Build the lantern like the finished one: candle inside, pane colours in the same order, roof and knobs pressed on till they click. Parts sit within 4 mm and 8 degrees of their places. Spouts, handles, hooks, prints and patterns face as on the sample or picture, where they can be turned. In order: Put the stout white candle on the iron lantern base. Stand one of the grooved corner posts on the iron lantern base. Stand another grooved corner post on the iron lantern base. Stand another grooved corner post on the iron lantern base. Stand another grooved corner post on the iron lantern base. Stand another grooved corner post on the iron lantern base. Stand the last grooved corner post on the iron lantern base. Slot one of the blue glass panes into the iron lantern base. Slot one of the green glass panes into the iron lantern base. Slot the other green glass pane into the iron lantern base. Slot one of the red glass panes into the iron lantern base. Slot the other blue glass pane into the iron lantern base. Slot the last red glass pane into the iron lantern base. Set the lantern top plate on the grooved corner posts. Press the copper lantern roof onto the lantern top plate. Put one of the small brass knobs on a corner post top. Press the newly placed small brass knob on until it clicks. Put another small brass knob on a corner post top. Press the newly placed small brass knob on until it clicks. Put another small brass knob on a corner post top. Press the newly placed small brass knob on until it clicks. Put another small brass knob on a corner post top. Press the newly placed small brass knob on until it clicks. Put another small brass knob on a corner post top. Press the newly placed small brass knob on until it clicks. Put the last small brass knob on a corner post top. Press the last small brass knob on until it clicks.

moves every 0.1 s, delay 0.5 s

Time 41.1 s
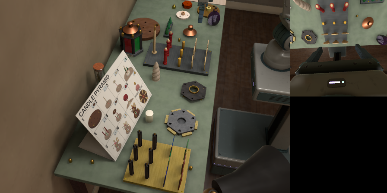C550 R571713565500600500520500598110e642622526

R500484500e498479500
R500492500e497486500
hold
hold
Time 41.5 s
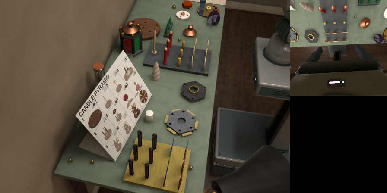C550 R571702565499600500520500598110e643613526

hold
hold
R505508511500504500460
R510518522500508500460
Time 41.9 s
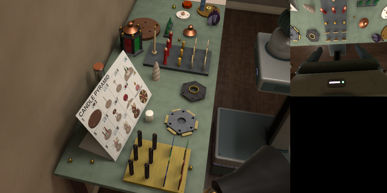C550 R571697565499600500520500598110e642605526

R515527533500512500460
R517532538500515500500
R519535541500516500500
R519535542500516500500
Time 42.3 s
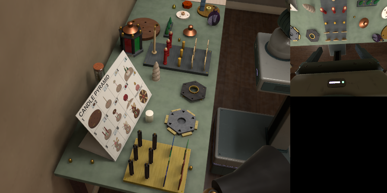C550 R571697566499600500520500598110e642605526

R519535543501516500500
R519535542501517500500
R519536542500517500500
R519535541500516500500e471521526
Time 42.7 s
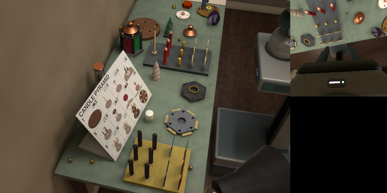C550 R576707577500600500535500594062e636607528

R517532538501514500500
R514526532501512500500
R510518523500509500500
R507512514500506500500
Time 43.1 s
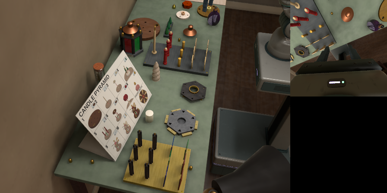C550 R585724597500600500559500581062e625612536

R503506506
hold
hold
hold
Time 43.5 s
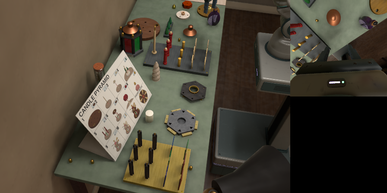C550 R591735610500600500572500569062e615621547

B501500504
B504500510
B507500518
B511500526
R499500499 B514500533
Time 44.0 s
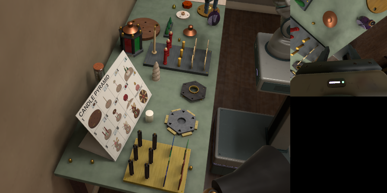C550 R593739614500600500576500565062e613623550

B516501540
B518501546
B521501552
R499500500 B524501556
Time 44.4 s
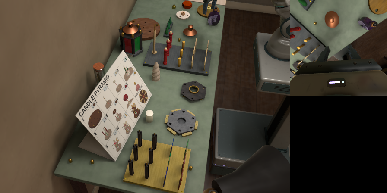C550 R590739612500600500574500567062e611623549

B526502563
R499500499 B528502568
B530502573
B532502575
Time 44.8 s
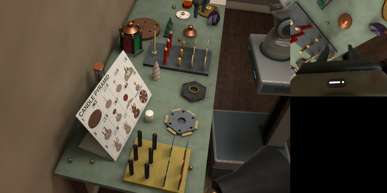C550 R574739602500600500566500575062e602623541

B533503580
B534503583
B535503585
B536503585
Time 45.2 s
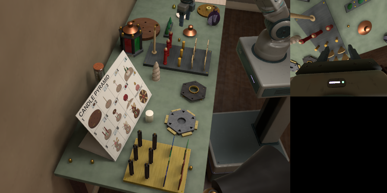C550 R551739583500600500552500585062e590623528

B537503588
B537503589
B537503588
B536503587
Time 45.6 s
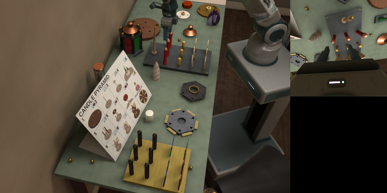C550 R527739552500600500531500595062e577623508

B535503586
B535503585
B534503581
B533503578
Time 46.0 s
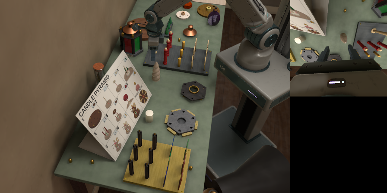C550 R510739513500600500506500600062e569623483

B531503574
B529503570
B527503564
B525502558
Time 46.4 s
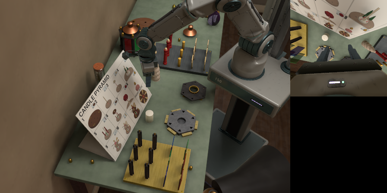C550 R503739472500600500481500598062e568623457

B523502552
B520502548
B518502544
R500499501 B515502536
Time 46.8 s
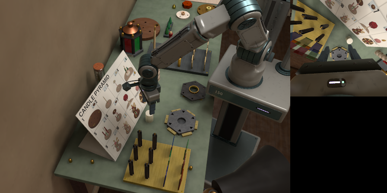C550 R505739434500600500460500592062e572623434

B512501529
B509501522
R500500501 B506501516
R500500501 B503501510
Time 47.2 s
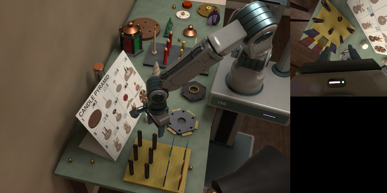C550 R512739408500600500446500584062e578623419

hold
hold
hold
hold
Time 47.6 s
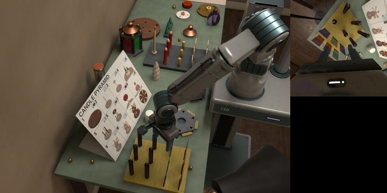C550 R517738394500600500439500579062e583623411

hold
hold
hold
B499500500
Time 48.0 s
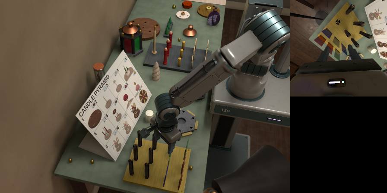C550 R518738392500600500438500578062e583623409

B490500499
B476500499
B460500502
B448499508
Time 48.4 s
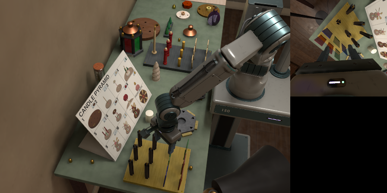C550 R519739392500600500437500578062e583623409

B442499509
B442498507
B448498506
B459498504
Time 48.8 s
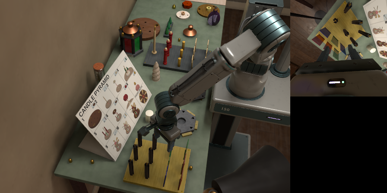C550 R518739397500600501439499579062e583623414

B475498502
hold
hold
hold
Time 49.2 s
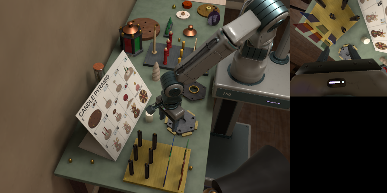C550 R524738419500600500438500579062e589623436

hold
hold
hold
hold
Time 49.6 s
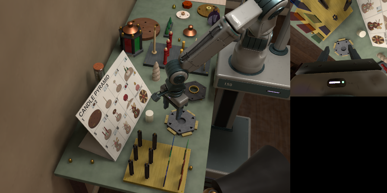C550 R528738430500600500438500578062e593623447

hold
R494506507500503500500 B500500500
R487512515500507500500
R480519524500510500500
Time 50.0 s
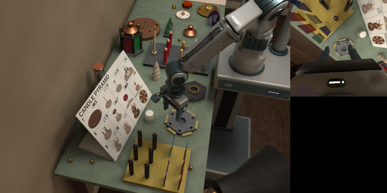C550 R528738429500600500437500578062e593623446

R476523529500512500500
R474526533500513500500
R473526532500514500500
R474527531500514500500
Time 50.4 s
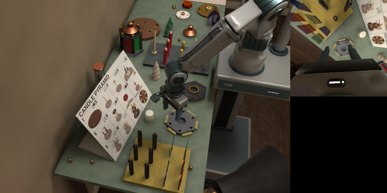C550 R527739430500600500439500579062e592623446

R476528530500513500500
R480527524500510501500
R486525518500507501500
R492519510500504500500
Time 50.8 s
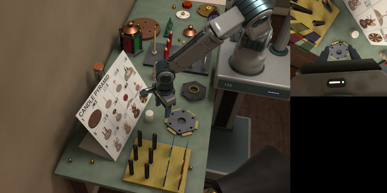C550 R518748441500600500452500588062e581629446

R496512505
R499505501
R500502500
hold
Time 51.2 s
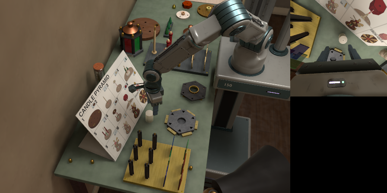C550 R508760453500600500469500595062e568637447

R500500500
Re502501497
hold
hold
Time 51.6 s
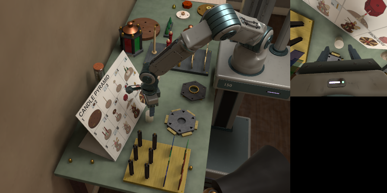C550 R506766456500600500472500596062e563641447

hold
R500510501
R500521502
R500529502
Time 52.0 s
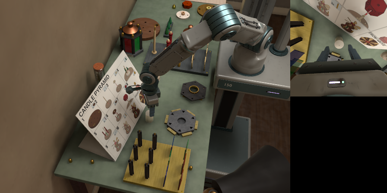C550 R506766456500600500472500596062e563641447

R500529501
R500522500
R500514499
R500506500
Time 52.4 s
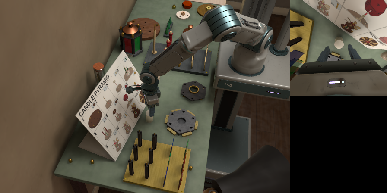C550 R506767456500600500472500596062e563642446

R500502500
hold
R500500500499501500470
hold
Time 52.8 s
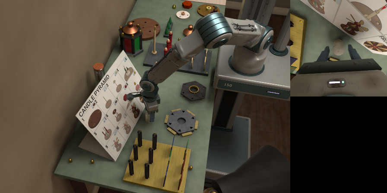C550 R506778457500600500472500596062e557649446

R500500500500500500500
hold
hold
hold
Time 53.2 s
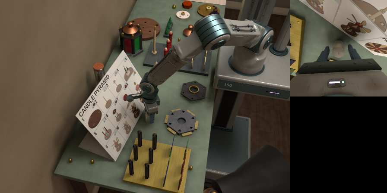C550 R506780457500600500472500596062e556650446

R503491500
R508482499500499500500
R522477498500495501500
R536479497500492500500
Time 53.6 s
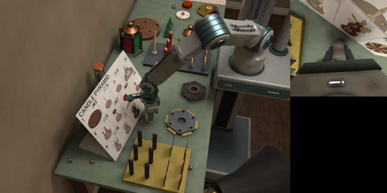C550 R506780457500600500473500596036e556650446

R540484496500492500500e525475500
R534489496500494500500e521481499
R525493497501495500500e515487501
R519495498501496499500e511490502
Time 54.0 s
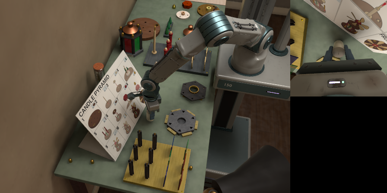C550 R508775456500600500472500596036e558647447

R525495498500495499500e513488503
R534494496500493500500
R539497496500492500500
R537501496500493500500
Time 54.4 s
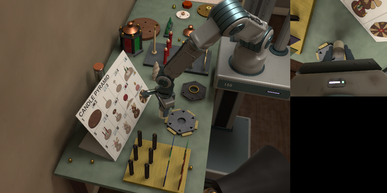C550 R522770455499600500463500593036e568636447

R525506498500495499500
R512508499
R504506500
hold
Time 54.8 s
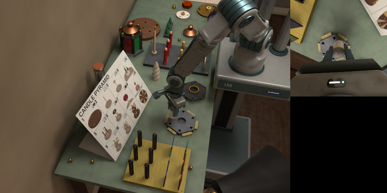C550 R534767453499600500454500589036e574631449

R500500500
hold
hold
hold
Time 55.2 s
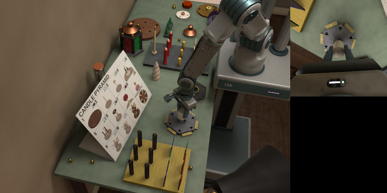C550 R543770452500600500449500586036e575629450

hold
R500501500
R500503499
R500505498
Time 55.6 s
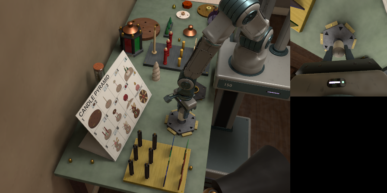C550 R544770452500600500449500586036e575629450

R500505499
R500505500
R500505500
R500505500
R500505500
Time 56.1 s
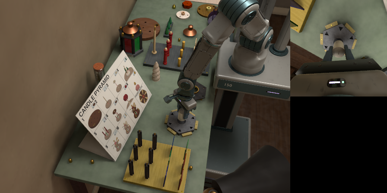C550 R543771452500600500449500586036e574630450

R500505500
R500505500
R501505500
R501505500
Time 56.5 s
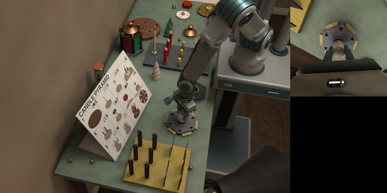C550 R543773452500600500449500586036e572631450

R500505501
R500505500
R500505500
R500505500
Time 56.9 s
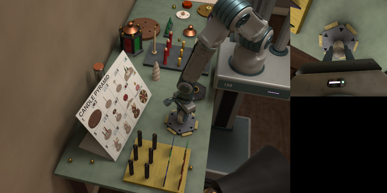C550 R543775452500600500449500586036e570633450

R500504500
hold
hold
hold
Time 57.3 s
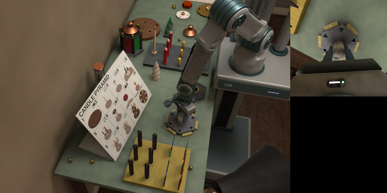C550 R544777452500600500449500586036e568634451

R500500500500500500517
hold
hold
hold
R500499500
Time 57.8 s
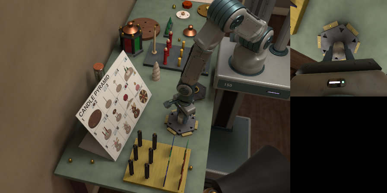C550 R544779452500600500449500586036e566635451

R500489500
R499477500
R496467496500499501500
R492464491500498500500
R483466480500496500500
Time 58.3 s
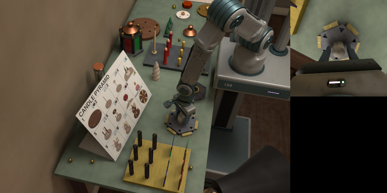C550 R544779452500600500449500586053e566635451

R475469471500494500482
R471474467500494500500e517503485
R472479469501494500500
R478486475501495500500
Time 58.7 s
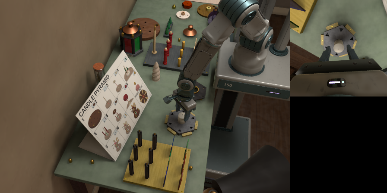C550 R542768451500600500448500586053e574630450

R483490482500496500500
R486492485499497500500
R484491483499496500500
R478489475500495500500
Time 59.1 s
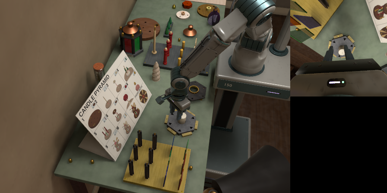C550 R532756440500600500442500581035e585627446

R471487467500494500500
R470489466500493501500
R473494470500494501500
R482501479500496500500
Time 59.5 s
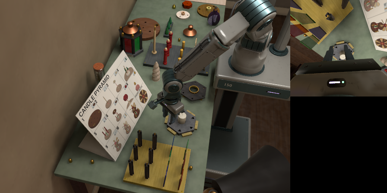C550 R525752432500600500437500578035e585629443

R490506489
R496505496499499500500
hold
R500500500
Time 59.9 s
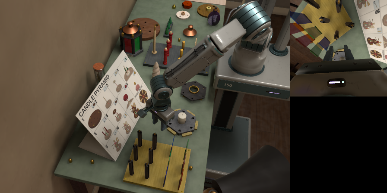C550 R514747419500600500430500572035e582634439

hold
hold
hold
hold
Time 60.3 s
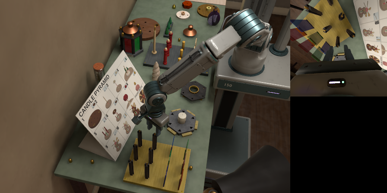C550 R510749415500600500428500570035e578639437

R501513499
R502526499
R502537499
R501537500e491521489
R500529501
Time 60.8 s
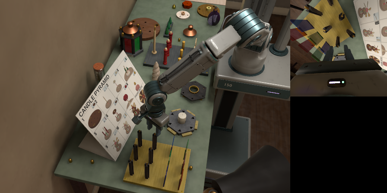C550 R510749415500600500428500570035e578639437

R501519500
R500508500
hold
R500500500
